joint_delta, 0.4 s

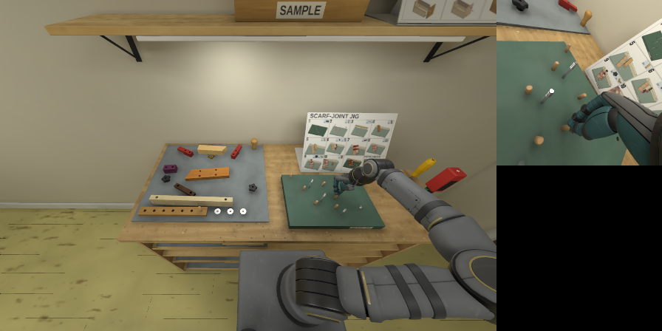R joints 101 62 83 109 -61 55 -14, 397 -226 936, -27 -8 -96, 93 25 -28, 0, tips 12 37 104, 21 40 105, 5 43 105. Torso joints 573. Base. Head 0 49. Camera 15 159 1543, 66 0 -75, 0 -100 0

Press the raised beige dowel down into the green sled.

R489512466506480474505500t502513494i498494497m500494497 T499 B500500500
